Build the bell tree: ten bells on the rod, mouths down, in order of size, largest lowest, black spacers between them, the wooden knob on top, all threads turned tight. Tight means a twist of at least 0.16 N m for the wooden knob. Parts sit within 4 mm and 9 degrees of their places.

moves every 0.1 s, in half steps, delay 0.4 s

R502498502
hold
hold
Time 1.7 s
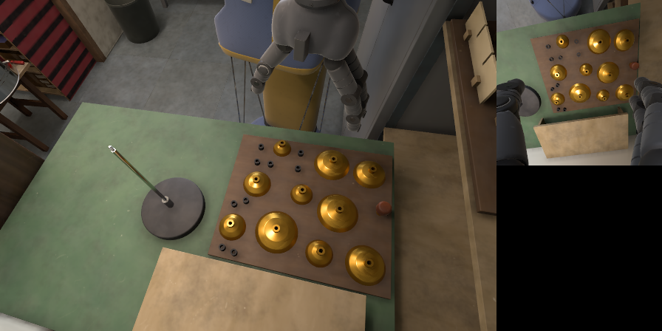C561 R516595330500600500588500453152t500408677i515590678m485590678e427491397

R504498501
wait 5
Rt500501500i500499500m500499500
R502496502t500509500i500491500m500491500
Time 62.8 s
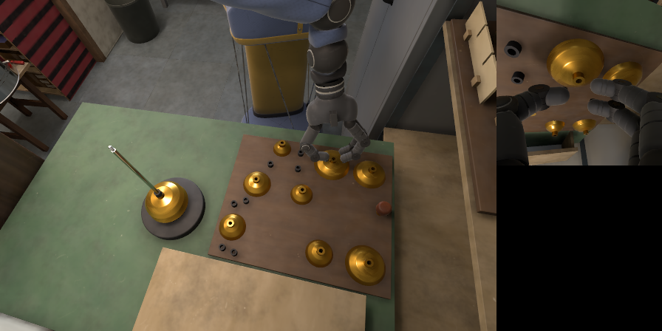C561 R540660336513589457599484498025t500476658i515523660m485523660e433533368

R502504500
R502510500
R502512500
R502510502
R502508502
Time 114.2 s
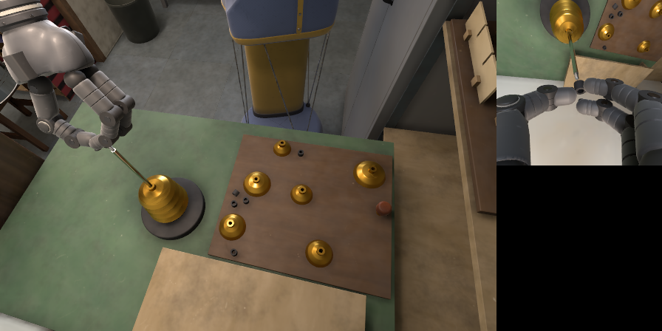C561 R432589310514589457599484497003t500485659i515515661m485507659e352526430

hold
R502498502
R502504502
R502510502
R502514502
R502516502
R502516502
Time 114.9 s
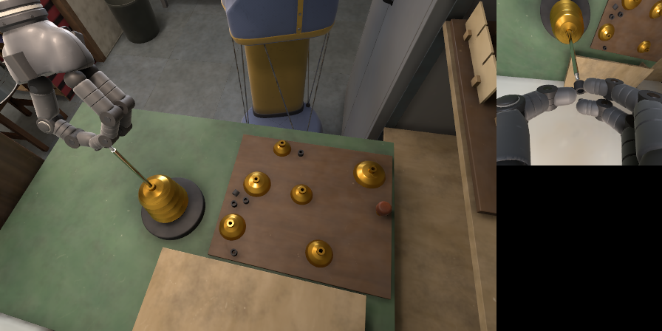C561 R432589311514589457599484497003t500485659i515515661m485507659e352527430

R504512503
R503506505
hold
hold
hold
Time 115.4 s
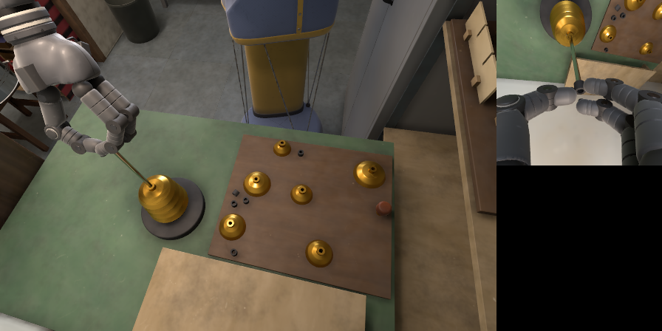C561 R432594310514589457599484497003t500485659i515515661m485507659e351529430

R502520500e494510499
R502546500e488522496
R502568502e485534494
R502580502e483540491
R502586502e483544491
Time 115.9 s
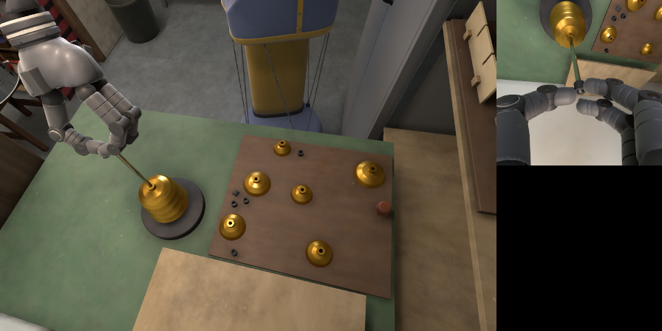C561 R432595310514589457599484497003t500485659i515515661m485507659e350530430

R504584503e483542491
R504578503e485540492
R502568502e487536492
R502550502
R502528502t500503499i500494497
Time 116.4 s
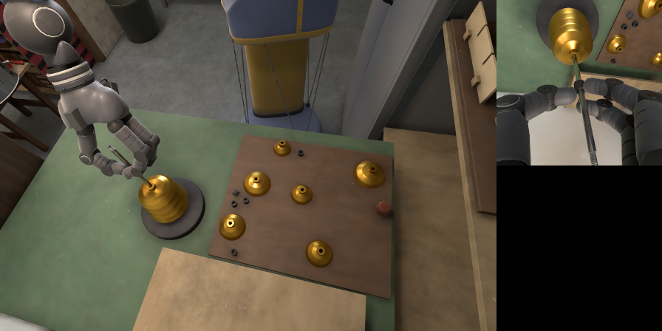C561 R432617311513589457599484497003t500485659i515515661m485507659e348537427

R502512502t500501500i500498499
Rt500499500i500501500m500501500
Rt500498500i500502500m500503500
Rt500496500i500504500m500504500
Rt500495500i500505500m500505500
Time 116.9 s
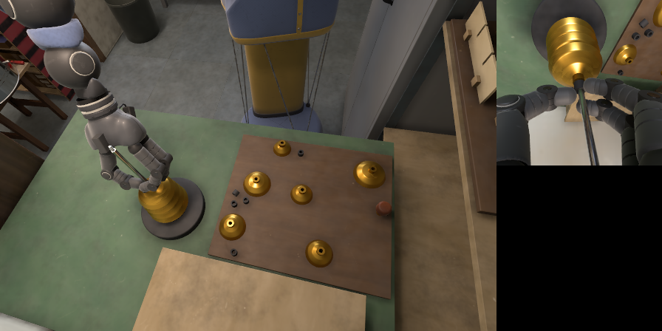C561 R432632311513589457599484497003t500485659i515515661m485507659e346544425

Rt500492500i500508500m500513501
R504496503i500505499
Rm500509501
hold
hold
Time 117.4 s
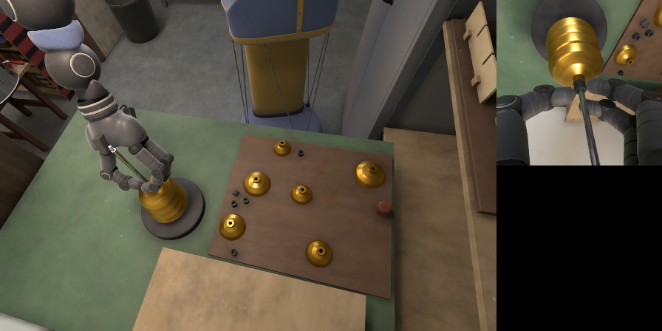C561 R432632310514589457599484497012t500480659i515519661m485512659e345544425

hold
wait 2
R502492527
R506488554
R520484568e483502530
R536486566e493492519
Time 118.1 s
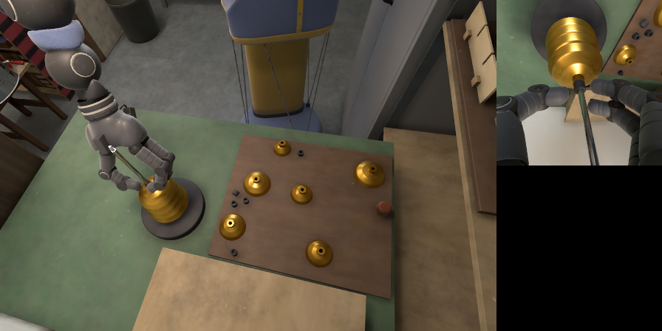C561 R432632310514589457599484497025t500475659i515523660m485523660e345544425

R565492551500496502500e514484490
R590498530e534474461
R602502518502496500500e547468447
R605504514502496500500e551468443
R601506514500496500500e553472443
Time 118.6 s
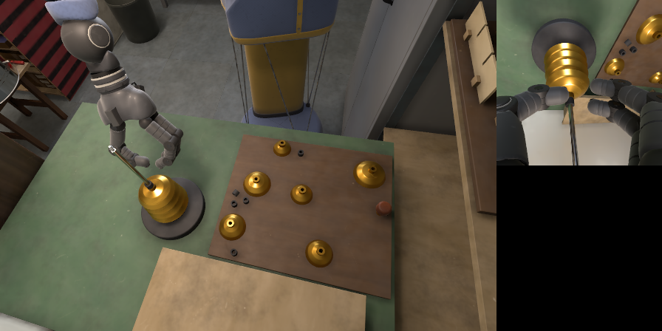C561 R437630325514589456599484498025t500475659i515523660m485523660e343544431

R599508511500496498500e558476442
R602510508500496498500e564478439
R603512504e571480436
R601516501500498500500e573486436
R601516501e574488439
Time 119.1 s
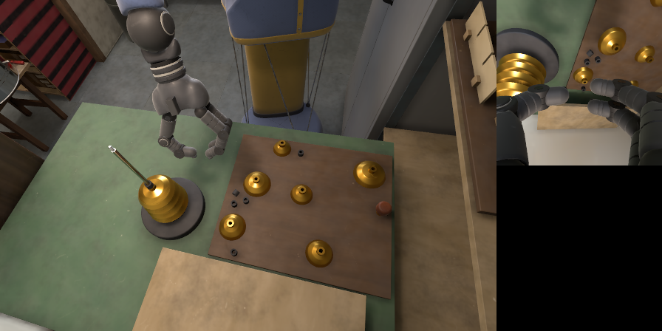C561 R465632329514589457599485501025t500475659i515523660m485523660e357534416

R599516501500496498500e576492443
R601514501e580494444
R601516501e584498444
R599516499498498500500e583500448
R601516499e589500451
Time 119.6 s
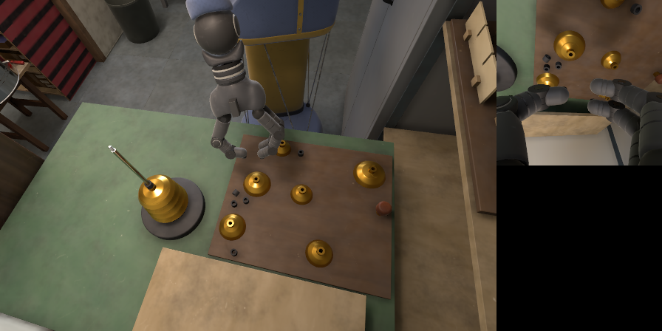C561 R492636329515589458599485503025t500475659i515523660m485523660e379526398

R601516499500498500500e590504453
R601516501e588508457
R599516501498498498500e587510461
R599516501498496498500e588512465
R601516501e590516467
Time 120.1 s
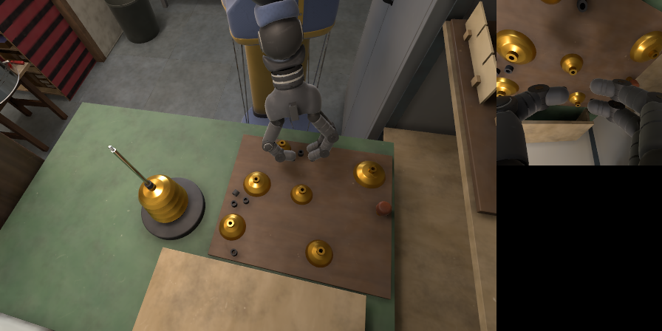C561 R520641328516589458599485505025t500475659i515523660m485523660e406523382

R601520499500498500500e594520470
R595522501e587522473
R575532501e569528474
R552544502e550536475
R528546502498498498500e527536480
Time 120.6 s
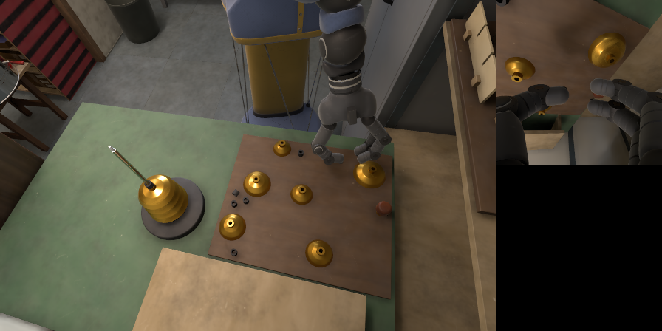C561 R548647327517589458599485506025t500475659i515523660m485523660e433525372

R514542502
R504524501
R502508502
hold
hold
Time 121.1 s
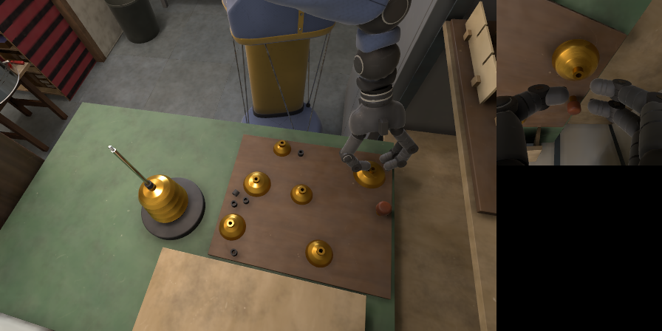C561 R563658327517589458599485507025t500475659i515523660m485523660e451531366

hold
hold
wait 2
R500498502
hold
hold
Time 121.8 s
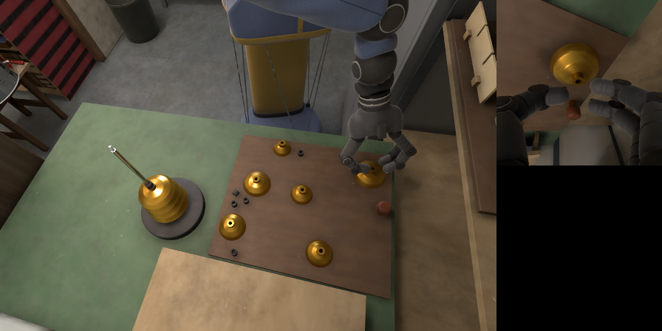C561 R563660327518589458598484508025t500475659i515523660m485523660e452534365

hold
R504504503
R504510503
R504510501
R502508500
R502508502
R501508504
